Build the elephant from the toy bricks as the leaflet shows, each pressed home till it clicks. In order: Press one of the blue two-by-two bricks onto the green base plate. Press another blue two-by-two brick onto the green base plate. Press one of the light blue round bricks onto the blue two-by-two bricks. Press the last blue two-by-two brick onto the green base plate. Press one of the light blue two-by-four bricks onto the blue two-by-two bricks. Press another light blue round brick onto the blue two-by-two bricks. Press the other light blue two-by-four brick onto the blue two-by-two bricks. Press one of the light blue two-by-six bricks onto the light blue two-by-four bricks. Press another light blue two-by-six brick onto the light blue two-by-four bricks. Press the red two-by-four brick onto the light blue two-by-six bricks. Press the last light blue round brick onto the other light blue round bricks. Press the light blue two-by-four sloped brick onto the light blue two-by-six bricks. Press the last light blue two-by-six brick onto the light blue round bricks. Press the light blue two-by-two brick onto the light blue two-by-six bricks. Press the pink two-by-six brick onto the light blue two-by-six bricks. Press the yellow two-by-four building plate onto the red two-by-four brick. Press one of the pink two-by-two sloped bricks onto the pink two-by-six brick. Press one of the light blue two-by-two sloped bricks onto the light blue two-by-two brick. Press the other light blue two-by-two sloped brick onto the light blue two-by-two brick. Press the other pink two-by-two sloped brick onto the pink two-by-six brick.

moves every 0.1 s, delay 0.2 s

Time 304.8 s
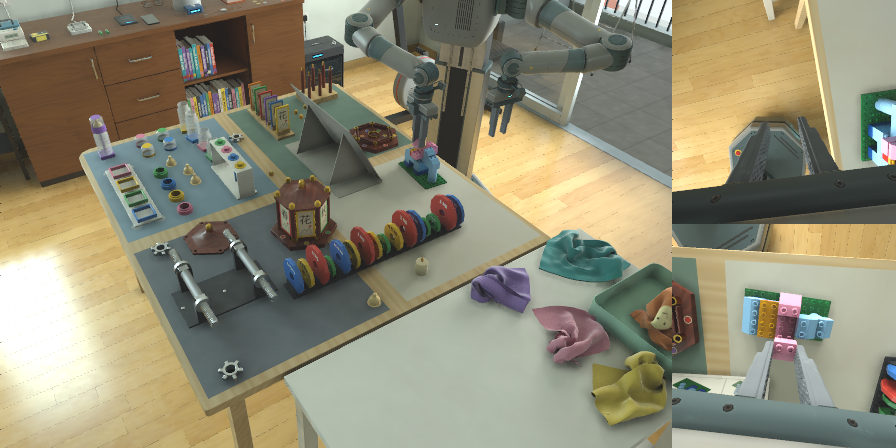C540 R574780693500600500544500410031e520698758 L646774701500600500410500456040e731697705

hold
R498499502 L499499502
R497499503 L498499503
hold
hold
hold
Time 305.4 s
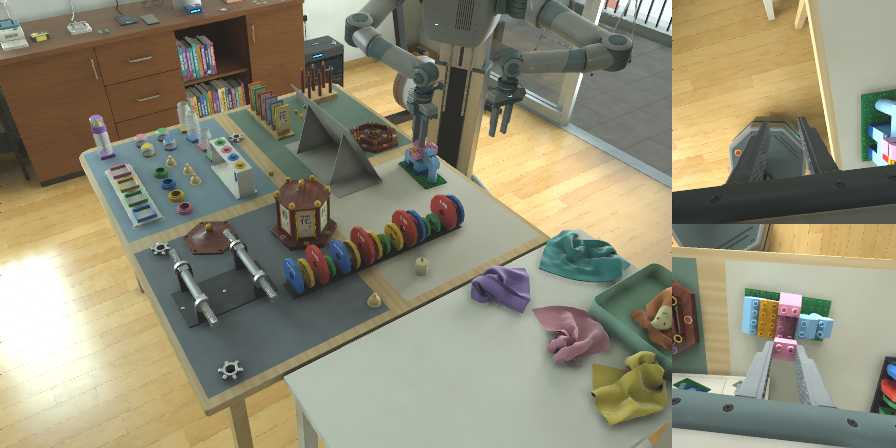C540 R574780693500600500544500410031e520698758 L646774701500600500410500456040e731698705

R500505502
R500511502500499500500
R500514501
R501513501
R501510501
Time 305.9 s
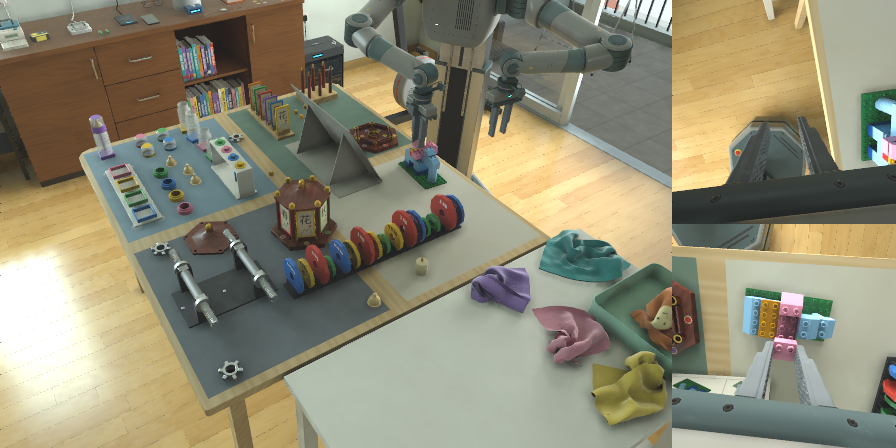C540 R573781693500600500544500410031e520699758 L646774701500600500410500456040e730698705

R501508501
R500505501
R500504501
hold
hold
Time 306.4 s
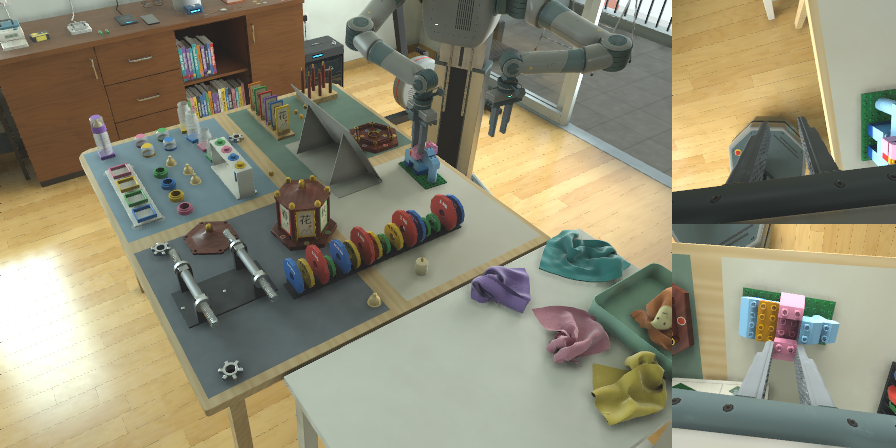C540 R574786693500600500545500411031e521702758 L646774701500600500410500456040e730698705

R500500502500500499510
R500499502
hold
R500496502
R499492502
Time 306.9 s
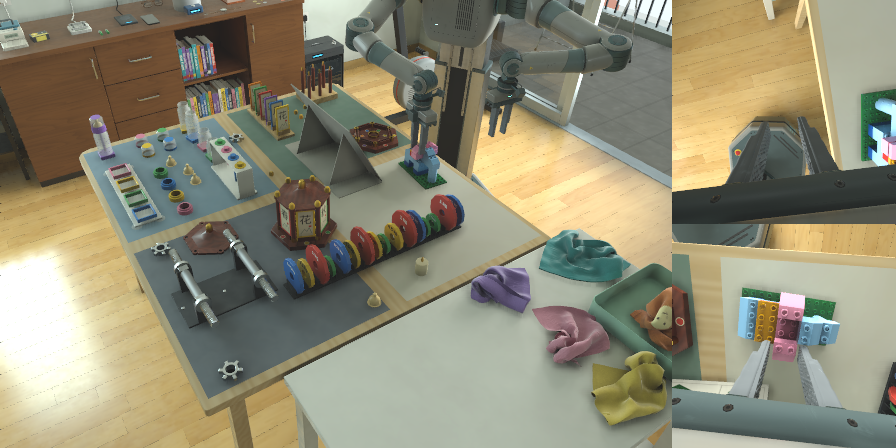C540 R574786693501600500545500411041e520702758 L646774701500600500410500456040e730698705

R499487501 L500498501
R499482501
R500479501500496500505
R503483503500478500500
R507489505500457500500
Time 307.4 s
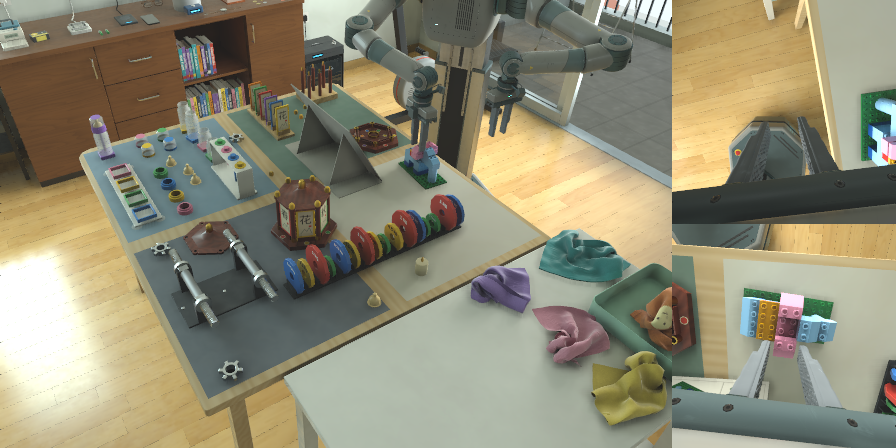C540 R574782693501600500545500411041e520701758 L646774701500600500410500456040e730698705

R509496507500441500500
R510498507500434500500
R510499507500432500500
R511499507500431500500
R511499507500430500500
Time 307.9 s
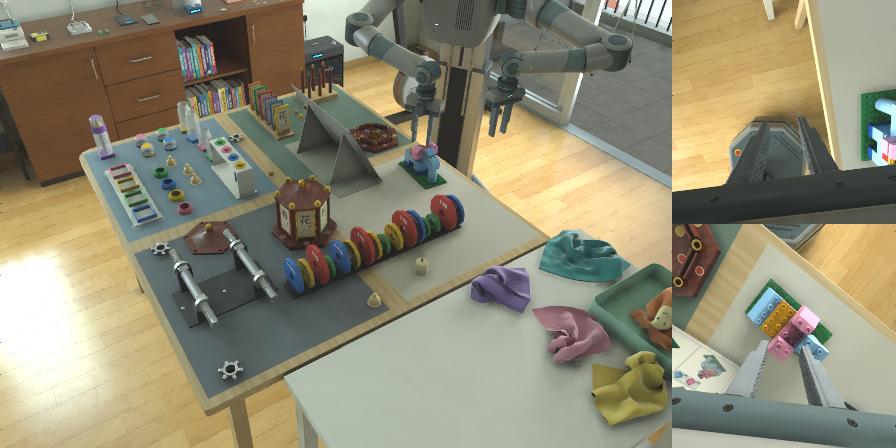C540 R577779695500600500590500457046e520698758 L646774701500600500410500456040e730698705

R510500507500434500500
R507503505500452500500
R504508504
R501513502
R500515502
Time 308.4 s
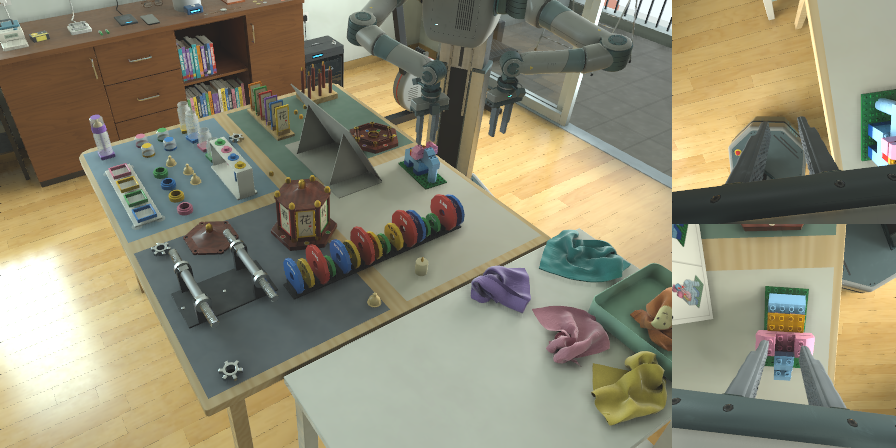C540 R581780697500600501591500541046e522697757 L646774701500600500410500456040e730698705

R499519501
R499523502
R499524502500500500500
hold
hold
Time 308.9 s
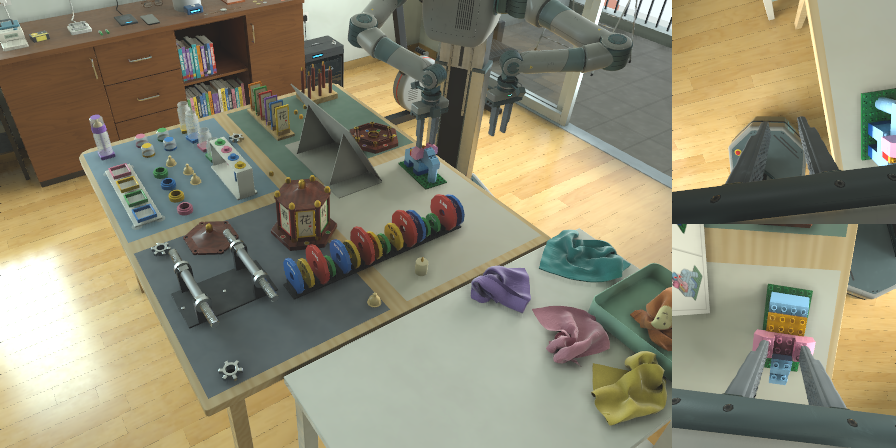C540 R581783697500600500589500545046e523699757 L646774701500600500410500456040e730697705

R499520502
R499512502
R499503502
R499501502
hold
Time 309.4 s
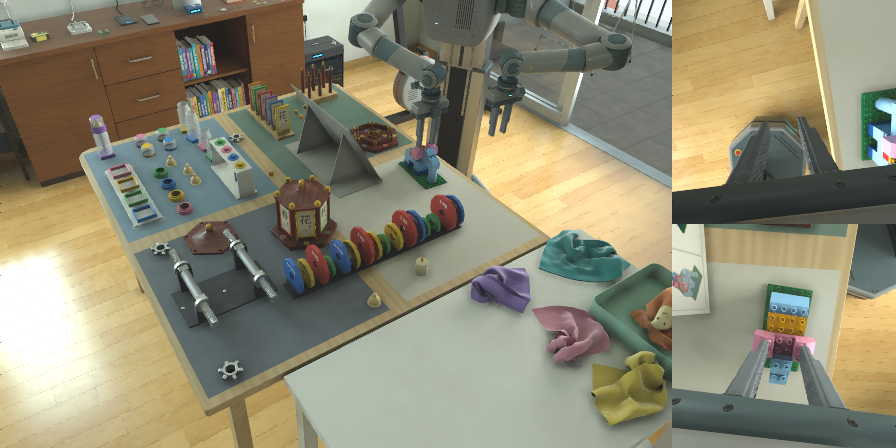C540 R581783697500600500589500545046e523699757 L646774701500600500410500456040e730698704

hold
hold
hold
hold
R499500502
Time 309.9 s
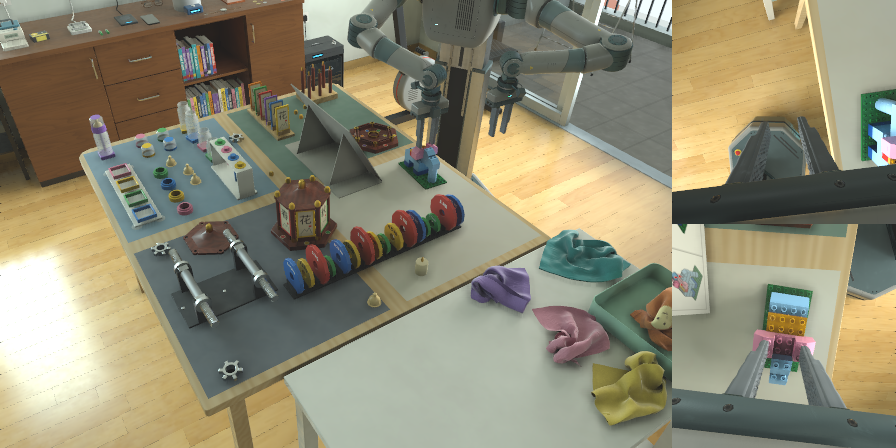C540 R581783697500600500589500545046e523699757 L646774701500600500410500456040e730698705

R499499502
hold
R499497502
R499491502
R498482502500501500500
R488470505500506500500
R475461510499513500500
R458458517500522500500
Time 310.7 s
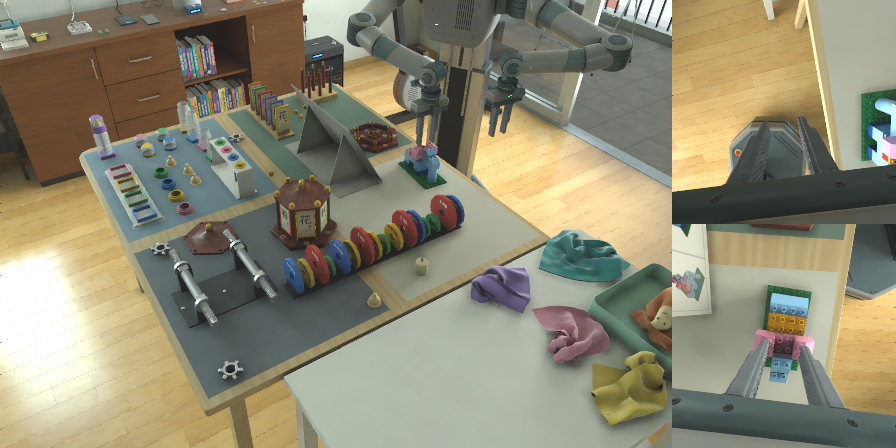C540 R580779697500600501590500543046e521696757 L646774701500600500410500456040e730698705

R445459523500529500524
R435464527500535499500e447475535
R431468528500537499500e447479540
R432474528500536500500e452484540
R438480526500534500500e459489539
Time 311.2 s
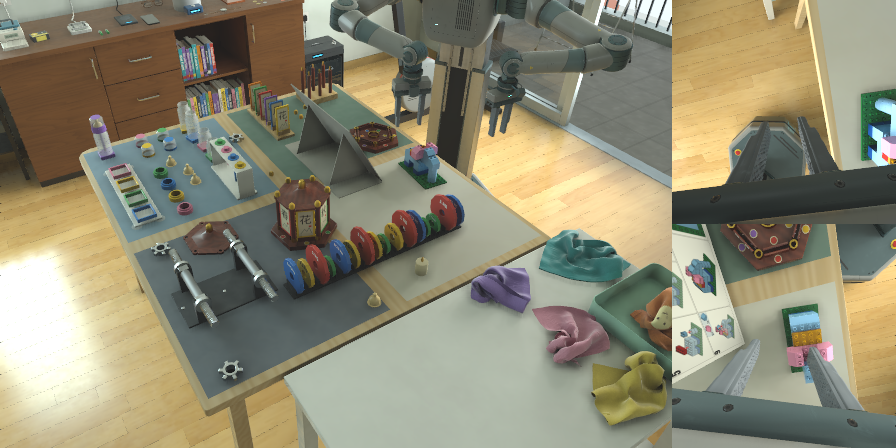C540 R558763705500600499600500505070e502686769 L646774701500600500410500456040e730698705

R451488521500527500500
R465494515500519500500
R480496508501510500500
hold
hold
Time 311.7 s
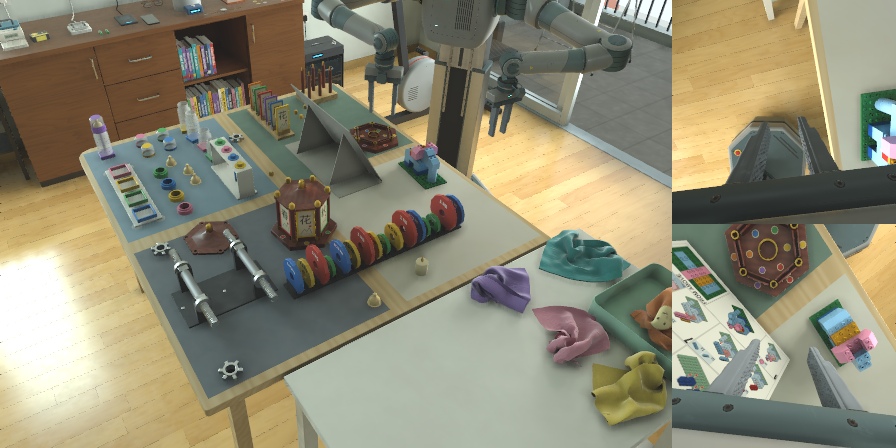C540 R540758712500600499596499471070e490683781 L646774701500600500410500456040e731698705

hold
hold
hold
hold
hold
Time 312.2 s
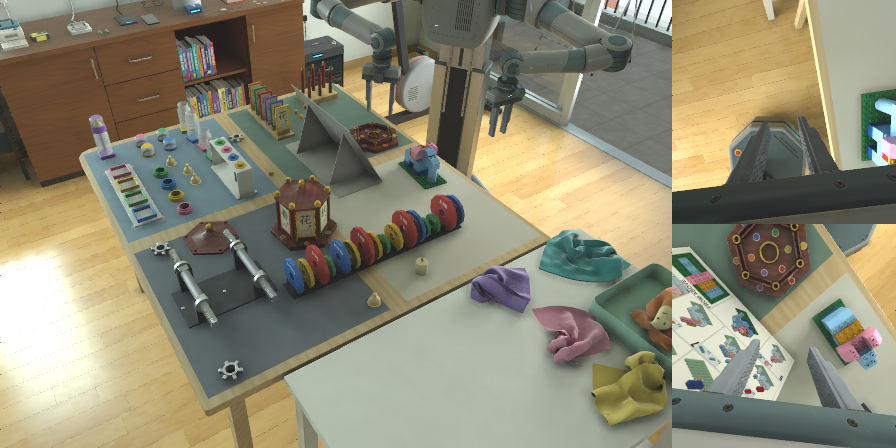C540 R539758713500600500595500469070e489682782 L646774701500600500410500456040e731698705

hold
hold
hold
hold
hold
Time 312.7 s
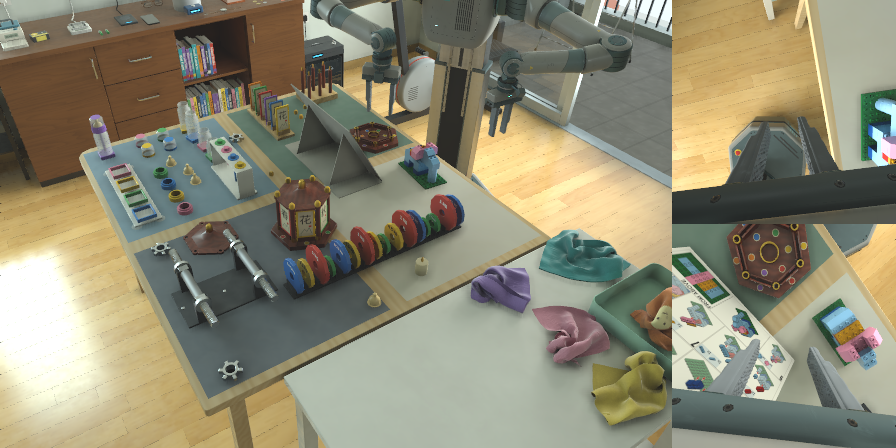C540 R539758713500600500595500469070e489682782 L646774701500600500410500456040e731698705

done
